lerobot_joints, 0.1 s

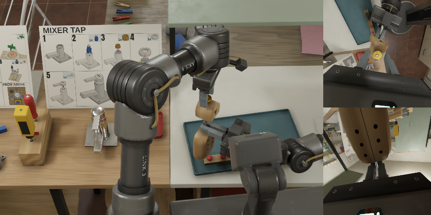R joints 80 31 -109 137 35 -46 57, 472 34 221, 58 81 -2, -81 58 0, 7. L joints 152 -2 -129 89 -49 63 -115, 473 35 353, -1 -1 -100, -88 47 0, 42. Torso joints 709. Base. Camera -462 226 1409, 65 -5 -76, -10 -99 -3
{"right_j1.pos": 80.5, "right_j2.pos": 31.0, "right_j3.pos": -108.9, "right_j4.pos": 136.6, "right_j5.pos": 34.6, "right_j6.pos": -45.8, "right_j7.pos": 57.5, "right_grip.pos": 6, "left_j1.pos": 152.0, "left_j2.pos": -2.0, "left_j3.pos": -128.6, "left_j4.pos": 88.8, "left_j5.pos": -48.5, "left_j6.pos": 63.0, "left_j7.pos": -115.1, "left_grip.pos": 38, "t1.pos": 709.1, "forward.pos": 0.0, "left.pos": 0.0, "turn_left.pos": 0.0}

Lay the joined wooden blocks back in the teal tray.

{"right_j1.pos": 80.5, "right_j2.pos": 31.0, "right_j3.pos": -108.7, "right_j4.pos": 136.7, "right_j5.pos": 34.8, "right_j6.pos": -45.8, "right_j7.pos": 57.3, "right_grip.pos": 0, "left_j1.pos": 152.8, "left_j2.pos": -2.4, "left_j3.pos": -129.0, "left_j4.pos": 87.9, "left_j5.pos": -48.7, "left_j6.pos": 64.4, "left_j7.pos": -115.7, "left_grip.pos": 38, "t1.pos": 709.3, "forward.pos": 0.0, "left.pos": 0.0, "turn_left.pos": 0.0}
